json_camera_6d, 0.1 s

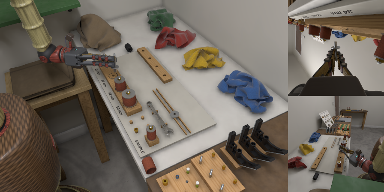R -128 -139 1001, 97 14 -21, 25 -48 84, 6. Base. Camera 705, -7 -72 -69
{"arm": {"position": [-0.128, -0.139, 1.001], "rotation": [-0.018, 0.868, 0.496, 0.252, -0.476, 0.843], "gripper": 0.006}, "base": [0.000, 0.000, 0.000]}

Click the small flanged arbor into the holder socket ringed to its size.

{"arm": {"position": [-0.141, -0.136, 1.017], "rotation": [0.058, 0.786, 0.615, 0.084, -0.618, 0.782], "gripper": 0.000}, "base": [0.000, 0.000, 0.000]}
